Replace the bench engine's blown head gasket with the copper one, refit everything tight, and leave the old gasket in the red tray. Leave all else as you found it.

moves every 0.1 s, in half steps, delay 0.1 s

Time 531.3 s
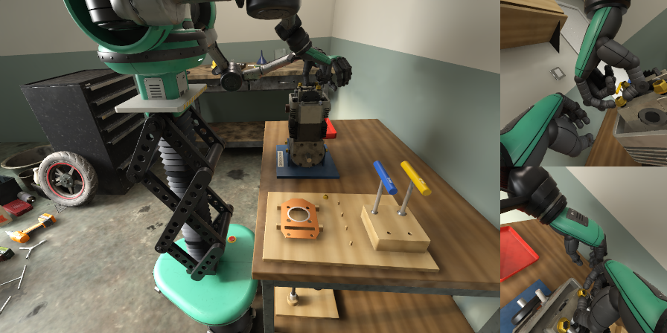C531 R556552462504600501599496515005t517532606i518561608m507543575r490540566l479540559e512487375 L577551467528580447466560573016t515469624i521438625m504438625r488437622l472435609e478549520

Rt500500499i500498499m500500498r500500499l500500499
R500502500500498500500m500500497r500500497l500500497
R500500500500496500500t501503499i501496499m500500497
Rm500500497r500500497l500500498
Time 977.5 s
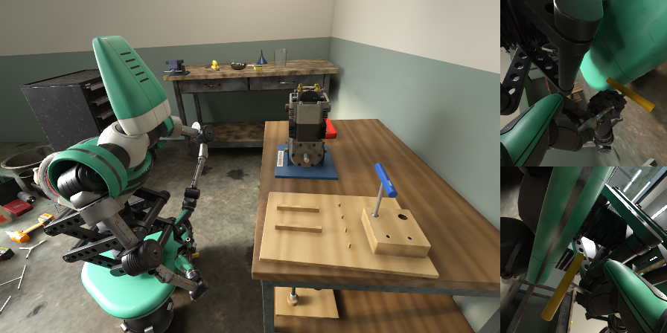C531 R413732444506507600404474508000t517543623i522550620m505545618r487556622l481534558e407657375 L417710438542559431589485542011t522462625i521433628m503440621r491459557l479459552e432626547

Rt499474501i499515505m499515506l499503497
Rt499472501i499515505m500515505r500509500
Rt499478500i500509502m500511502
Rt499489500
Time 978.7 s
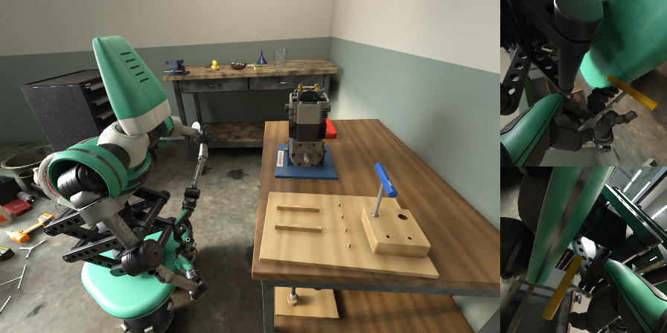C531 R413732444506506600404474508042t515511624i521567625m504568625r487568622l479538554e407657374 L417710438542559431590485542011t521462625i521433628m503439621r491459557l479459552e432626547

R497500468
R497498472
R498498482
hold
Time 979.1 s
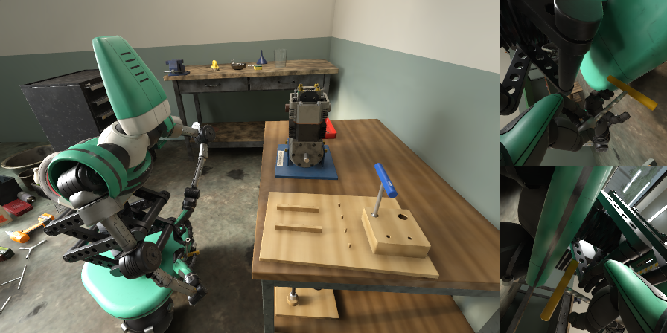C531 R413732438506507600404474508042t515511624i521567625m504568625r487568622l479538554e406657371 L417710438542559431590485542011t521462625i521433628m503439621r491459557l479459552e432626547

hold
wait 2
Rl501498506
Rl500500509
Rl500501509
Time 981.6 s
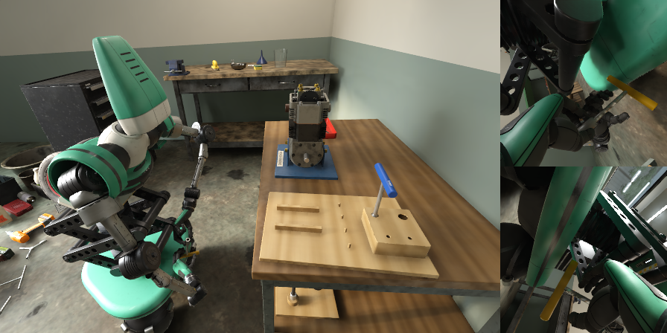C531 R413732440506506600404474508042t515511624i521567625m504568625r487568622l476555601e406657373 L417710438542559431590485542011t521462625i521433628m503439621r491459557l479459552e432626547

R505502528l499504503
R505502528l499505503
R505504528l499505503
R507502529l499504503
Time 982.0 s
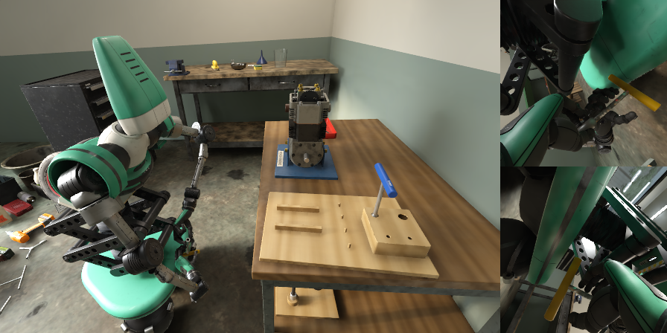C531 R414733445506506600404474508042t515511624i521567625m504568625r487568622l474561606e407658378 L417710438542559431590485542011t521462625i522434628m502439622r491459557l479459552e432626547

R507502529l499503502
R505502528l499504502
R505504528l499504502
R504502522
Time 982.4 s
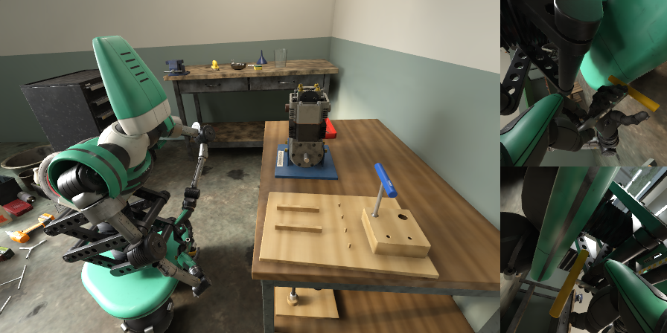C531 R415733450506506600404474508042t515511624i521567625m504568625r487568622l473566608e407658383 L417710438542559431590485542011t521462625i522434628m502439622r491459557l479459552e432626547

R503500512
R500500504
hold
R500500500
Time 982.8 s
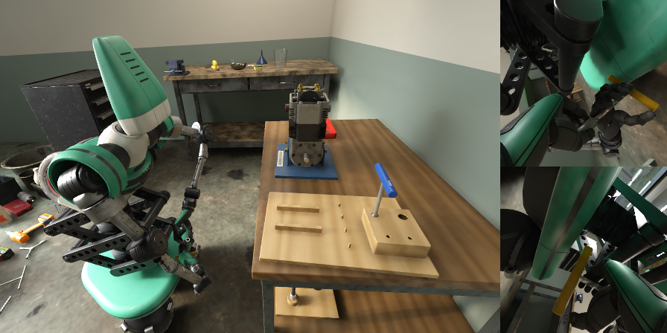C531 R415733452506506600404474508042t515511624i521567625m504568625r487568622l473568609e407659387 L417710438542559431590485542011t521462625i522434628m502439622r491459557l479459552e432626547

hold
hold
Ri500492500m500493500r500494500l500493500
Ri500481494m500482492r501482493l503484496
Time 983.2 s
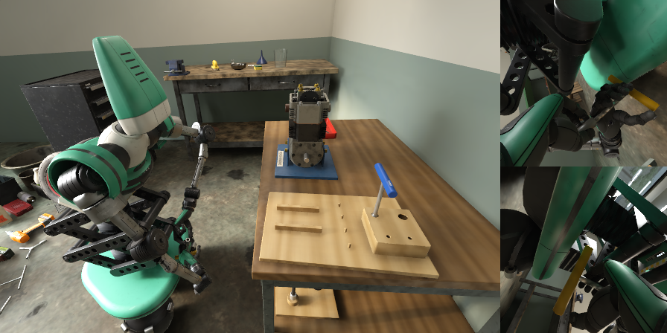C531 R415733452506506600404474508041t515511624i521567625m504567625r487568622l473567609e407659388 L417710438542559431590485542011t521462625i522434628m502439622r491459557l479459552e432626547

Ri500481493m501482491r501482493l503484496
Ri499482492m501483490r502483491l505485494
Ri498484490m501485488r502485489l505487492
Ri498488491m501486487r502486489l505487492
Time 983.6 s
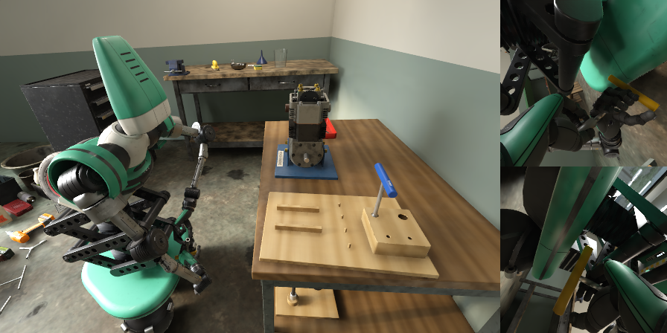C531 R415733452506506600404474508015t515511624i520540615m505542612r489543611l478545602e407659388 L417710438542559431590485542011t521462625i522434628m502439622r491459557l479459552e432626547

Ri499493493m500487486r502487488l505488490
Ri500497495m500489486r502488487l504489489
Ri500498495m500493488r501490486l505490489
Ri500498495m500497491r501493488l506492488
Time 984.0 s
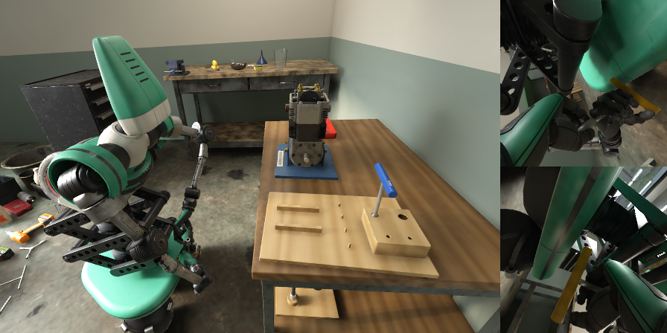C531 R415734452506507600404474508004t515511624i519533607m505528596r492528596l481532591e407659387 L417710438543559431589484542011t521463625i522434628m503439622r491459557l479459552e432626547

Ri500498495m500499493r500496490l507494487
Ri500498494m500500493r500499492l507495487
Ri500498494m500501494r499501494l506497489
Ri499499494m500502494r499502495
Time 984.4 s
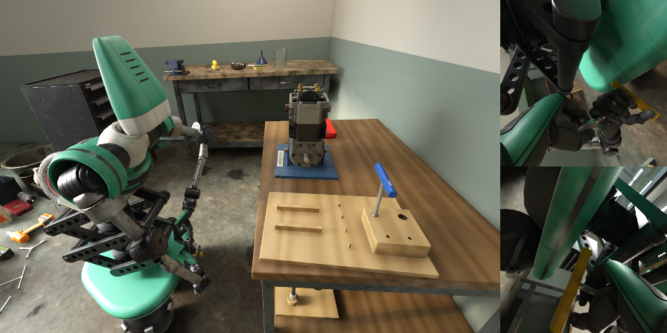C531 R415734452507507600404474508003t515511624i519530599m505526586r493523583l483524578e407659387 L417710438543559431589484542011t520463625i522434628m503439621r491459557l479459552e432626547

Ri499499495m500502495r499502495l505500494 L496498500
Ri500500495m500502495r499501494l505500495
Ri500500495m500502495r499501494l505500494
Ri500500495m500503495r499502494l505500494
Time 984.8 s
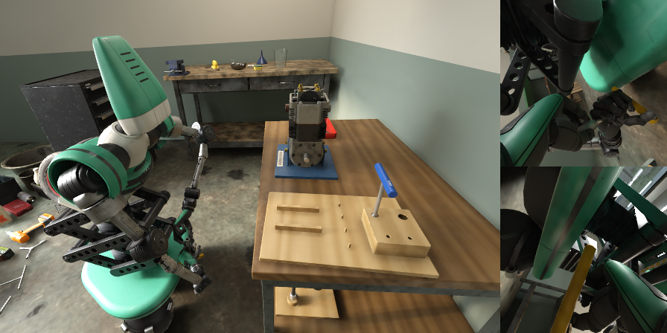C531 R415734452507507600404474508004t515511624i519529591m505530578r492525577l485522568e407659387 L417710438542559431589485542010t520462625i522435627m502439622r491459557l479459552e432626547

Ri500500494m500503495r499502494l504500494
Ri500501494m500503495r499502494l504500495
Ri500501495m500503495r499502494l504501495
Ri500501495m500503495r499503495l504501496
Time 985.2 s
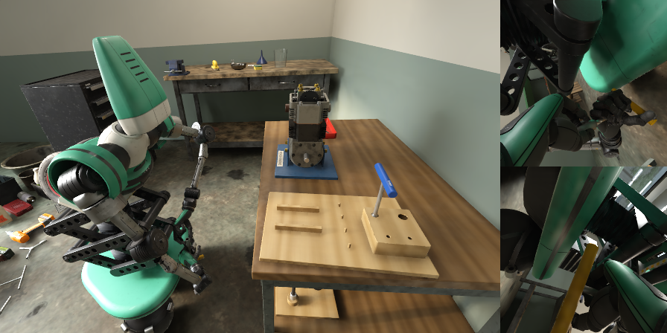C531 R415733452507506600404474508006t515511624i519530584m505534571r492527571l486521561e407659387 L417710438542559431589485542010t520462625i522435627m502439622r491459557l479459552e432626547

Ri500501495m500503495r499503495l503502497
Ri501502495m500504496r499503495l503502497 Lt495508500i500487501m500490499
Ri501502495m500504496r499503495l503502497 Lt493521499i500487500m500491498
Ri501502495m500504496r499503495l503502498 Lt493521499i500488500m501491498
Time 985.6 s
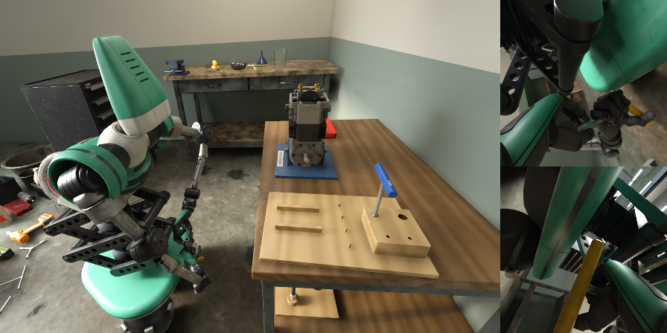C531 R415733452506506600404474508009t515511624i519532578m505538566r492530567l486523557e407659388 L417710438542559431590485542016t518463624i522430628m502434621r491459557l479459552e432626547

Ri500502495m500504497r498503496 Lt497520498i500493499m500488500
Ri500503495m500501499r498503496 Lt500507500i500499499m500490503
Ri500503496m500499501r498503496 Lt501501501i499501499m501495504
Ri500503496r498504496l503500500 Lt501497502i499501499m501500504
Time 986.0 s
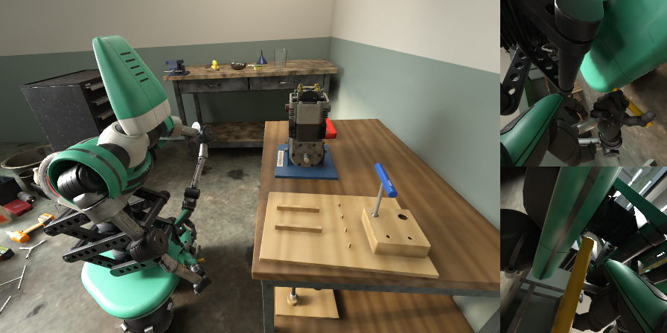C531 R415733452506506600404474508012t515511624i520536570m505541563r492531565l486524555e407659388 L417710438542559431590485542048t514485624i522422627m503421623r491459557l479459552e432626547

Ri501503496 Lt501497501
Ri501503496 Li500500499
Ri501504496r498503496
Rr498503496
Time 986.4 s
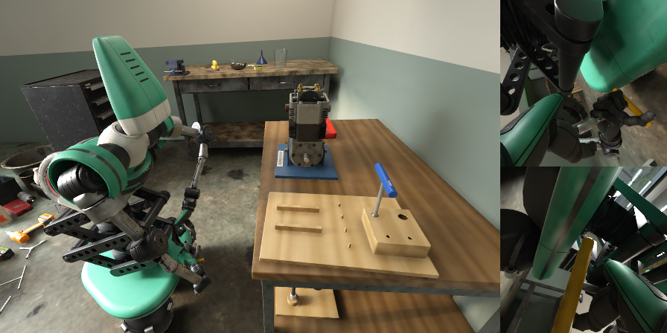C531 R415733452506506600404474508014t515511624i521540565m505540564r491535562l486524555e407659388 L417710438542559431590485542045t515482625i521423626m503422625r491459557l479459552e432626547

Rr499503497l503501500
hold
hold
L495490507
Rt501498499 L489482515
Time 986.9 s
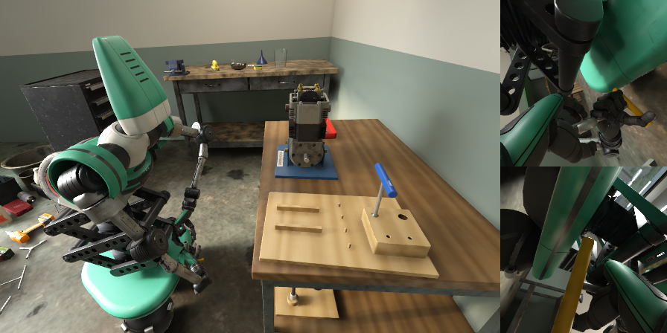C531 R415733452506506600404474508015t515511624i521542564m505540564r490538560l486524556e407659388 L417709438542559431590485542045t515482625i521423625m503422625r491459557l479459552e432626547

Rt501499499 L484476524
Rt500501500 L482472526
Rt499501501 L482472526
L482472524
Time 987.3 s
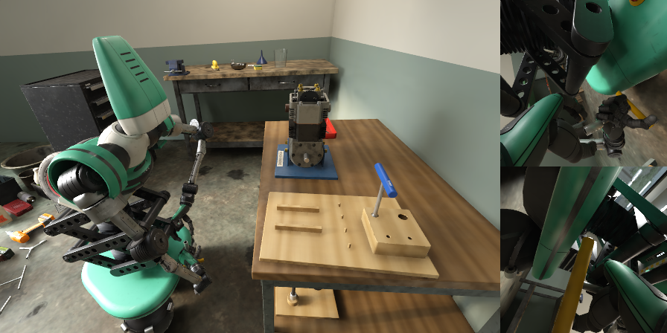C531 R415733452506506600404474508015t515511624i521542564m505540564r490538560l486524556e407659388 L414704443542559431589485542045t515482625i521423625m503422625r491459557l479459552e428621553

L484474524
L486478521
L491486513
hold
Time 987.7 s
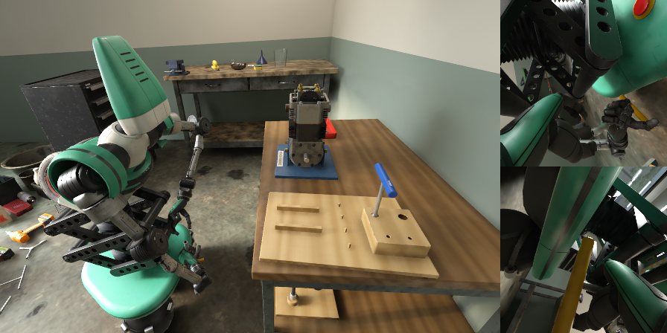C531 R415733452506506600404474508015t514510625i521542564m505540564r490538560l486524556e407659388 L411700447542559431590485542045t515482625i521423625m503422625r491459557l479459552e426617557

Rt501497499
Rt505496499
Rt506497499
Rt502505500
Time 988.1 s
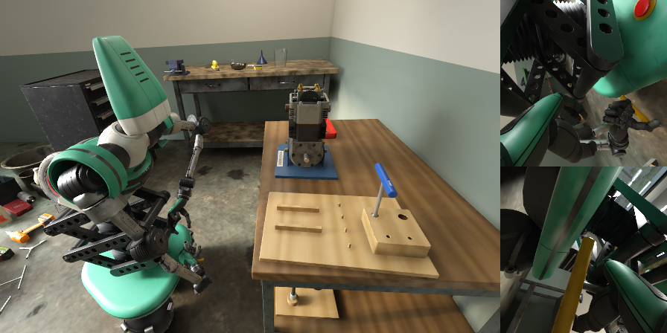C531 R415733452506506600404474508018t519507624i521542564m505540564r490538560l486524556e407659388 L411700447542559431590485542045t515482625i521423625m503422625r491459557l479459552e426617557

Rt497522500
Rt497535498
Rt500540492
Rt499538488
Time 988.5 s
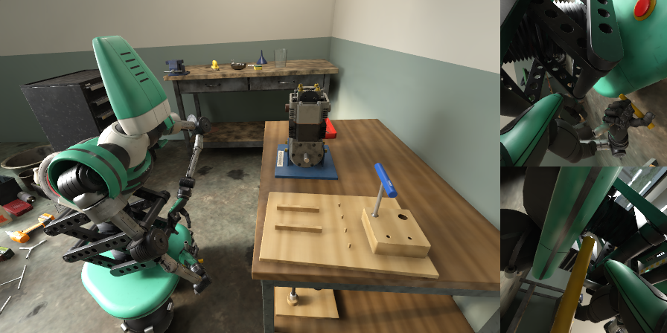C531 R415733452506506600404474508000t516540622i521542564m505540564r490538559l486524556e407659388 L411700447542559431590485542045t515482625i521423625m503422625r491459557l479459552e426617557

Rt503535484l502502499
Rt504532479l502502498
Rt503529478l502502498
Rt505525480l502502498
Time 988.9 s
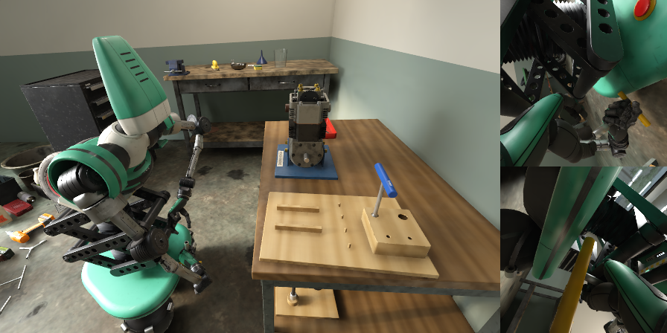C531 R416733452506506600404474508000t515562614i521544563m505541563r490539559l487525555e407659388 L411700447542559431590485542045t515482625i521423625m503422625r491459557l479459552e426617557

Rt510522483l502503498
Rt515519486l502503498
Rt518516488
Rt519512489
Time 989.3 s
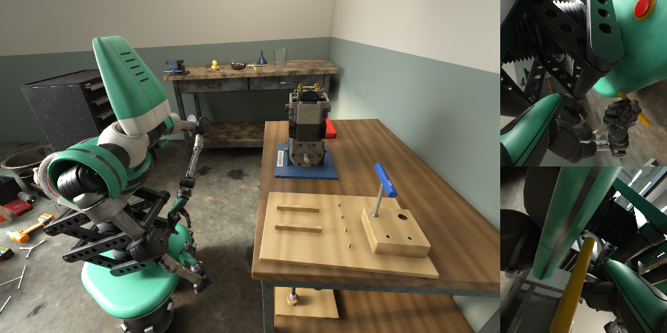C531 R416733452506507600404474507000t523563613i522545563m505540564r490539559l486527553e407658388 L411700447542559431590485542045t515482625i521423625m503422625r491459557l479459552e426617557

R498498500 L502498504
R502484496 L512490519498496504500
R505466493 L523482534497492508500
R509460491502502502500t499497502 L526480536497490508500
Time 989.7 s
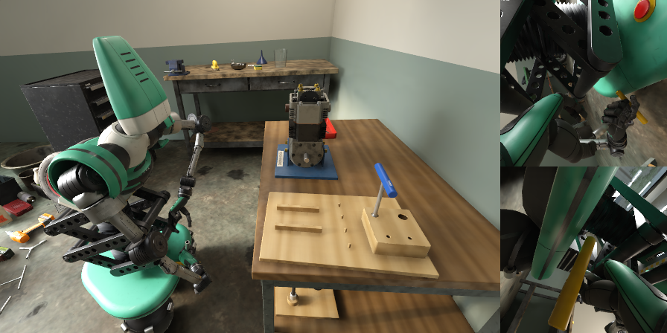C531 R416732452506507600404474507000t538570606i521544564m505540564r490539559l486527553e407658384 L412699450542559431589487543045t515482625i521423625m503422625r491459557l479459552e427615557

R509464493502502504500 L521484526497492506500e507460507
R507472491501500506500e511486467 L514486523497494506500e487476515
R509472491501500506500 L514488523499496506500e474482521
R507474491501500506500 L512488523499496506500e466486523
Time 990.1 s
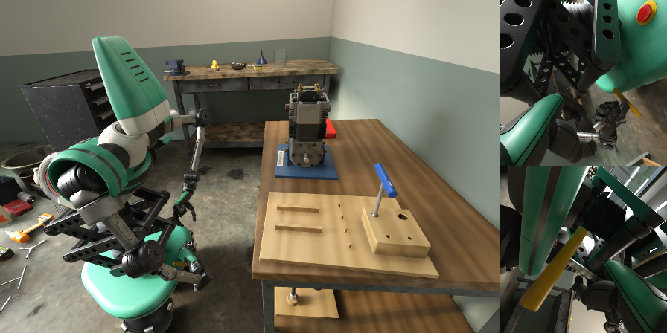C531 R418725450506506600405471508000t537565609i521542564m505540564r490539559l486527553e410655371 L417695456543560432587492549045t515482625i521423625m503422625r491459557l479459552e427605560

R509468489501502508500 L517486527499492508500e460484526
R518454482502504518500 L526480540497488512500e443476534
R528440473503506530500 L537474549496484518500e429474537
R531434467504506538500 L541472548494480521500e429478531
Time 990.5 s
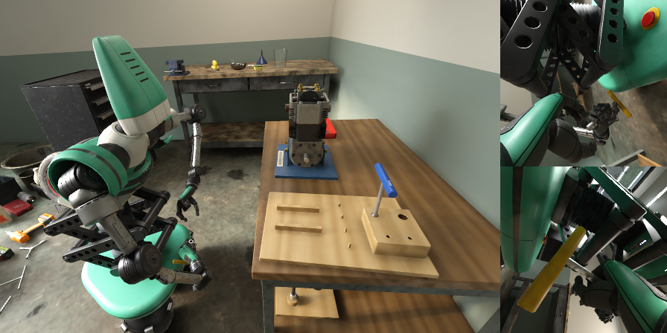C531 R420718447507506600408463509000t537565609i521542564m505540564r490539559l486527553e410653365 L421692462543562434584499554045t515482625i521423625m503422625r491459557l479459552e420602564

R531436465506506542500 L538476537492478523500e440490522
R533438467508506543500 L537478527492478523500e455494514
R529442471508508545500 L534482523492478525500e469498509
R528446473508508545500 L536484517492476525500e476498506
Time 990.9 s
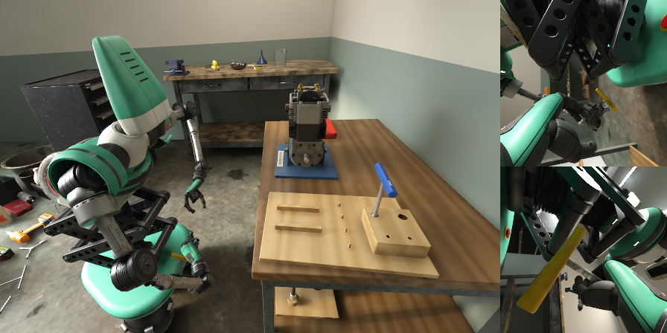C531 R427705440510505599423437510000t537565609i521542564m505540564r490539559l486527553e410649357 L428688469542565437575514565045t515482625i521423625m503422625r491459557l479459552e408599569

R526450475508508545500t498502498 L536484515492476523500
R524452478510508545500t497503497 L533484513492476523500
R522456480510508545500t494503497 L533482513492476523500
R524456480510508545500t493501498 L533484513492476525500
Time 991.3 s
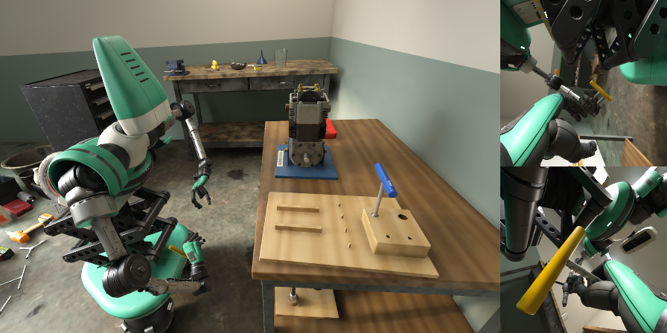C531 R433694435514502599450414509000t535566607i521542564m505540564r490539559l486527553e407647351 L436684473540570441557531576045t515482625i521423625m503422625r491459557l479459552e403598571

R524456482510508545500t492500498 L533484513492476523500
R522458482510508545500t493500498 L534484515492478523500
R522460482510508545500t495502497 L534484515492478523500
R522462482512508545500t497505495e486486475 L533482513492476523500
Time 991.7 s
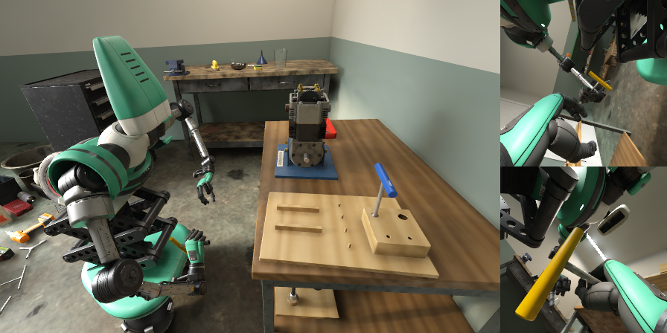C531 R437687432518500598476403505000t529563607i521542563m505540564r490539559l486527553e404645347 L442682475538573443541542581045t515482625i521423625m503422625r491459557l479459552e402598571

R521466484512508545500t499508492 L533482513492476523500
R521468486514508543500t500511490 L533482513492476525500
R521470486514508543500t502513488 L534484515492476525500
R521470488514510543500t502514486 L534484515492476523500
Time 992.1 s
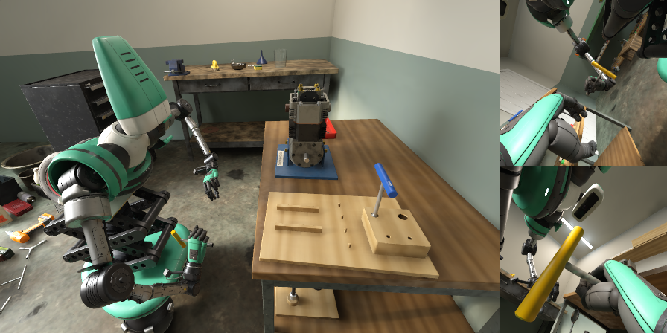C531 R442680428523498597506400496000t530567602i521543563m505540564r490539559l486527553e401643342 L449679478534576445520552583045t515482625i521423625m503422625r491459557l479459552e400597571

R519472488514508545500t502514486 L534484515492478523500
R519474490516508545500 L533484513492478523500
R521474488516508543500 L533484513492476523500
R521474488516510543500e484480477 L533484513492476523500
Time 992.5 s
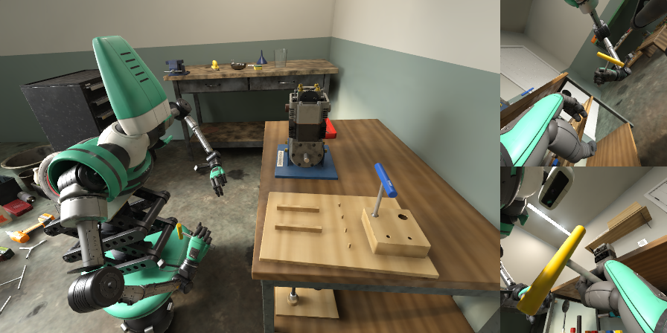C531 R447674425530495595538409483000t534571599i521544563m505540564r490539559l486527553e396640337 L456675481529579446495558581045t515482625i521423625m503422625r491459557l479459552e399597571

R519474488516508543500 L533484513492476523500
R519478490516508543500 L531484513492478523500
R517480490516508543500 L527486511494482519500
R517482490518508542500 L517490508497490510500
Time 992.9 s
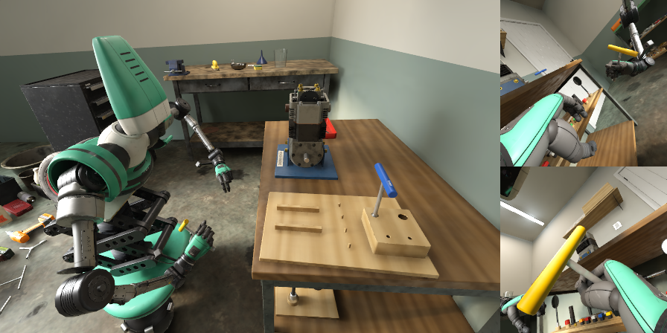C531 R451670423535494593559424472000t534571598i521544563m505540564r490539559l486527553e393637334 L462673483525580446475560576045t515482625i521423625m503422625r491459557l479459552e398596572

R517484490518508542500
R517486492520508542500
R515486492520508542500
R513488493520508540500t500497507
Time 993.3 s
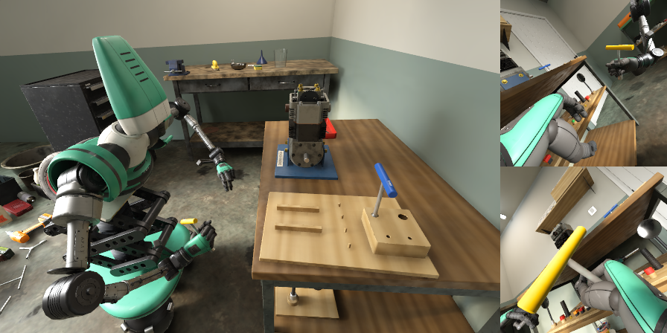C531 R454667422542492590576449460000t534571598i521544563m505540564r490539559l486527553e390634331 L463672484525580446471559575045t515482625i521423625m503422625r491459557l479459552e398596572

R513490493520508540500t498495508e493482487
R513492493522508540500t496495507
R515492492522508540500t494500500
R515490492522508540500t495504496
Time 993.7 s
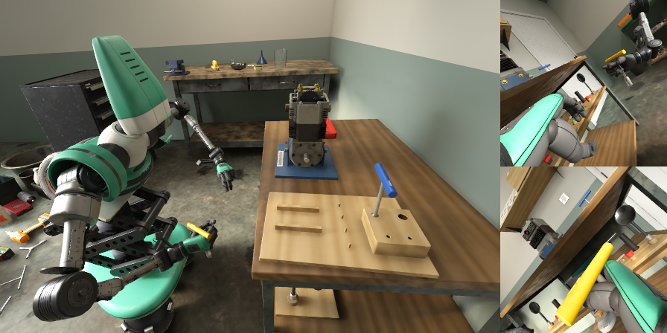C531 R458666420549492586585483450000t532564608i521542564m505540564r490539559l486527553e387630328 L463672484525580446472559575045t515482625i521423625m503422625r491459557l479459552e398596572

R513490493520506540500t496506495
R511490493518506536500t497507493
R510492495515506531500t498508492
R508494497t499509491
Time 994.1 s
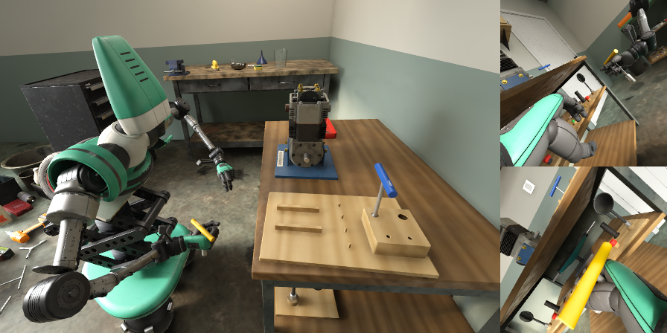C531 R461664418555493583583511446000t530566604i521543563m505540564r490539559l486527553e386627326 L463672484525580446472559575045t515482625i521423625m503422625r491459557l479459552e398596572

Rt500510490
Rt501511489
Rt501511488
Rt501511488
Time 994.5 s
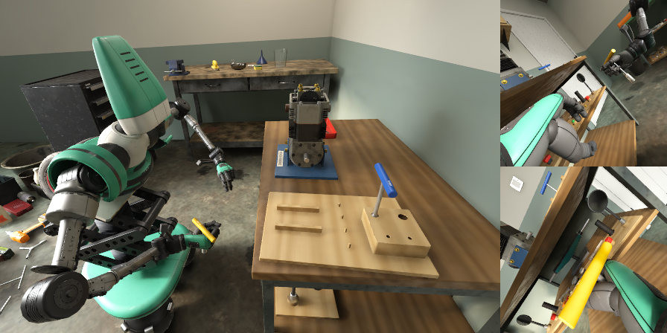C531 R461664418556494583583514446000t532569600i521543563m505540564r490539559l486527553e385627325 L463672484525580446472559575045t515482625i521423625m503422625r491459557l479459552e398596572

R498500500498500502500t501510488
R498498500
R500492500 L500494500e502494500
R500484500500500498500t498506494 L500486500e500486500
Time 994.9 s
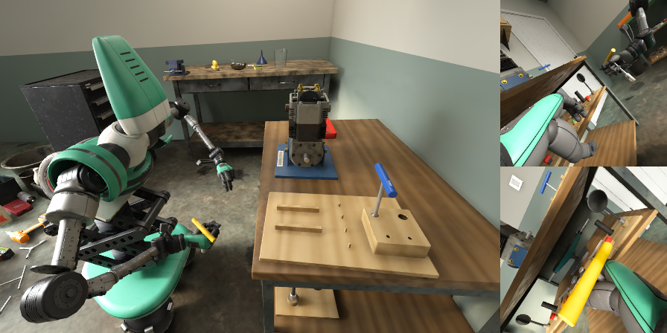C531 R461664418556494583583514446000t535572596i521543563m505540564r490539559l486527553e385626325 L463672484525580446472559575045t515482625i521423625m503422625r491459557l479459552e398596572

R500476500t498504497e486482505 L500476500e502476500
R498472500t497502499e478478506 L500470500e502468500
R500464500t497501501e477468508 L500462500500500498500e502460498
R500458500t496500502e481458508 L500458500e502454498
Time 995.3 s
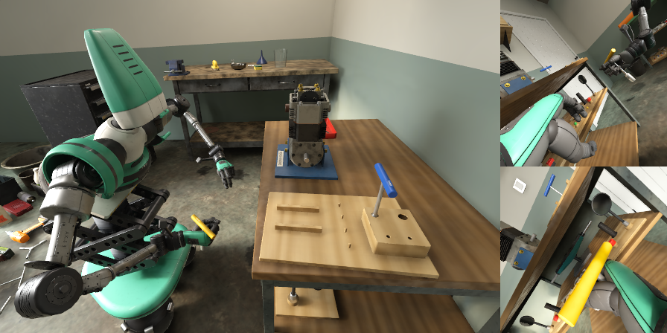C531 R461659418555493583583513446000t535570598i521543563m505540564r490539559l486527553e383623326 L464667484525580446472560575045t515482625i521423625m503422625r491459557l479459552e398592572

R500450500t496500502e479452508 L500452500e498452498
R498446500e479450508 L498446500e494450499
R498444500498500500500e479450508 L498444502e490450499
R500448498t498504497e481452508 L500446500e494452499
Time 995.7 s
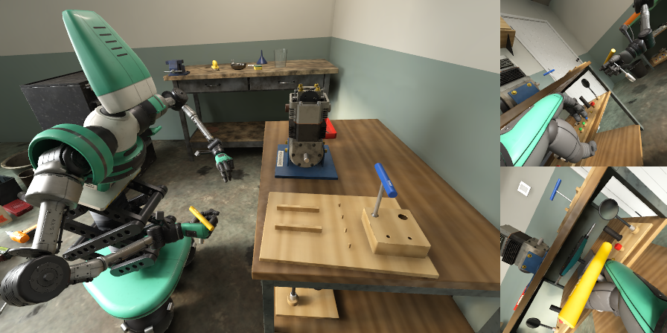C531 R461647418556493583583513446000t533568602i521542563m505540564r490539559l486527553e378612328 L464655484526580445472560575045t515482625i521423625m503422625r491459557l479459552e397580571

R500454500t498505495e483454510 L498456500e496456496
R500458500500500500500t498506493e485456511 L500458500e498456496
R500456500t498507492e485454511 L500458502e498456496
R498456498t499507491e485454509 L500456500e498454496
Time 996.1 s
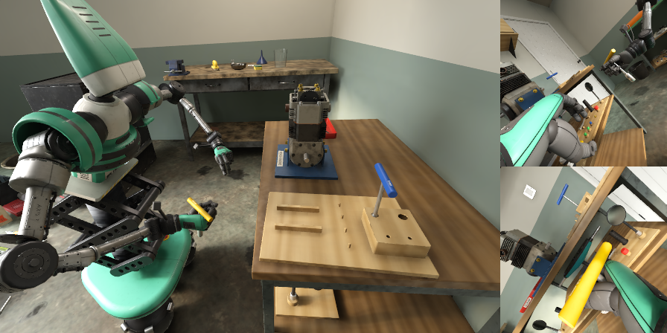C531 R461638418555493583583512446000t533569599i521543563m505540564r490539559l486527553e375603330 L464646484525580445472560575045t515482625i521423625m503422625r491459557l479459552e396571570

R500456500t499507492e487454509 L498458500e498456496
R500458500e487454509 L498456500e496456496
R500454500t499507494e485454509 L500454502e494456497
R498456500t499506495e485454509 L500456500e495456494
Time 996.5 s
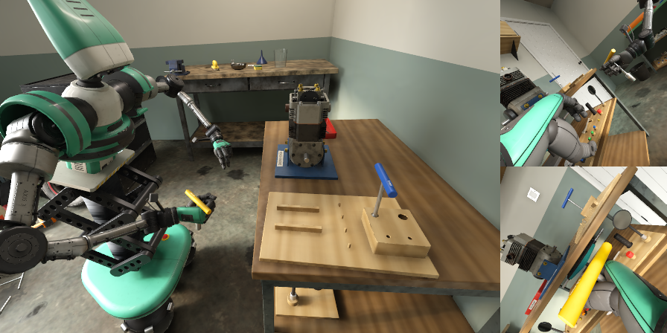C531 R462630418555493583583512446000t534570598i521543563m505540564r490539559l486527553e373596331 L464638484525580445472560575045t515482625i521423625m503422625r491459557l479459552e396564570

R498454500t499506496e485454509 L500454500e495456494
R500456498t499505498e487454509 L498456500e495456494
R500452500498500502500t498505498e487454507 L498452500e494454497
R500454500t498504499e489456507 L500456500e494456497
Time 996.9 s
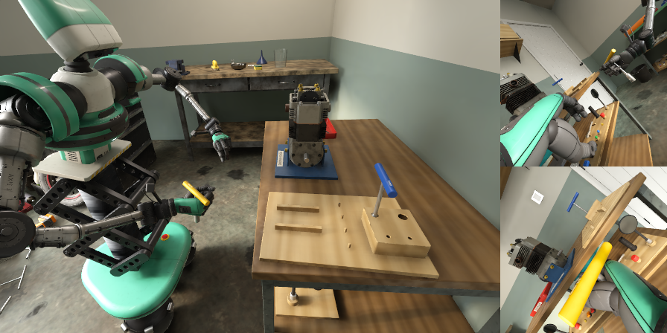C531 R461620418555493583583513446000t535570600i521543563m505540564r490539559l486527553e369585334 L464628484525580445472560575045t515482625i521423625m503422625r491459557l479459552e394553569

R500456500e489458507 L500456500e494458497
R500462498t497504498e489460509 L500462500e495462494
R500458500t497504496e489458509 L500458500e494460497
R498456500t497504495e489458509 L498456500e493458495
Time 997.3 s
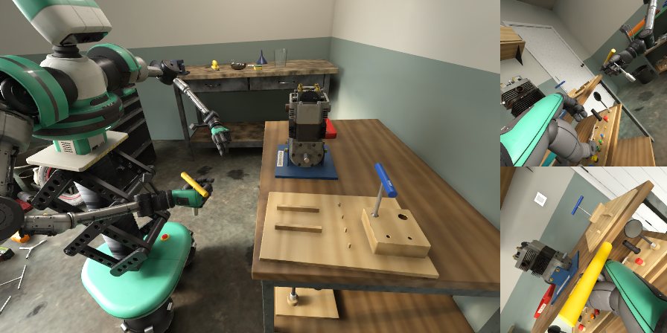C531 R461612418555493583583513446000t534569601i521543563m505540564r490539559l486527553e367576335 L464620484525580445472560575045t515482625i521423625m503422625r491459557l479459552e393545568

R498456500t497503495e489458507 L498456500e494456497
R498458500e489458507 L500456500e496458496
R500458500t497503495e491458507 L500458500e495460494
R502454500t498504495e489458507 L500456500e494458497
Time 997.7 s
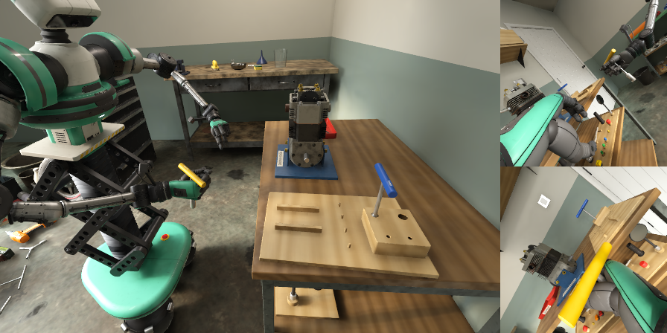C531 R461604418555493583583513446000t533569599i521543563m505540564r490539559l486527553e365570336 L464612484525580446472560575045t515482625i521423625m503422625r491459557l479459552e393539567

R500456500t498505495e489458507 L500458500e494460497
R498456500e489458507 L498456500e494458497
R500454498t499506495e489456507 L498454500e494456497
R500452500t499506496e489456507 L500452500e494456497
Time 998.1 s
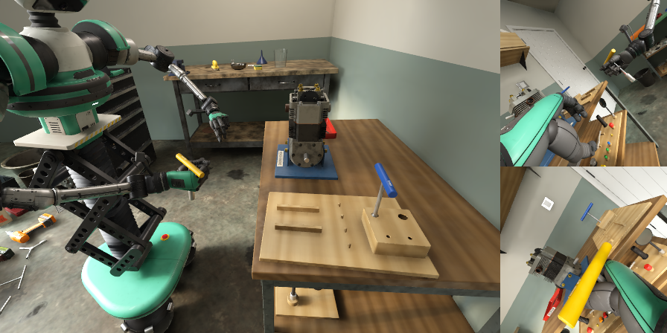C531 R461594418555493583583513446000t533569598i521542563m505540564r490539559l486527553e362560338 L463602484525580445472560575045t515482625i521423625m503422625r491459557l479459552e391529566

R498454500t499507496e489456507 L500454500e496456496
R498454500t499506497e489458507 L500454500e496456496
R500456498e491458507 L498456500e496458496
R500456500498500502500t499505497e491458507 L500456500500500502500e496458496
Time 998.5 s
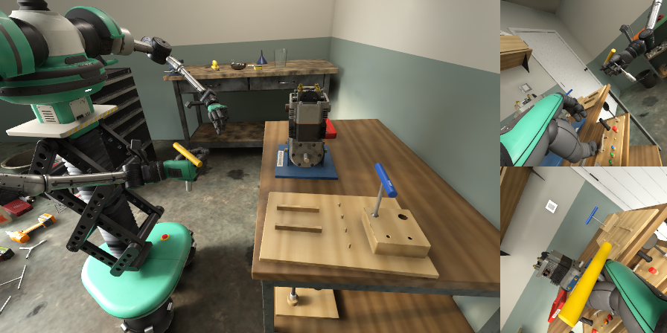C531 R461586418555493583583513446000t534570600i521543563m505540564r490539559l486527553e361553339 L463594484525580445472560575045t515482625i521423625m503422625r491459557l479459552e391522565

R500456500e491458507 L500456500e496458496
R500454500e489458507 L500454500e496458498
R500456500t498504496e489460507 L498456500e494458499
R500454500e489460507 L498456500e496458498
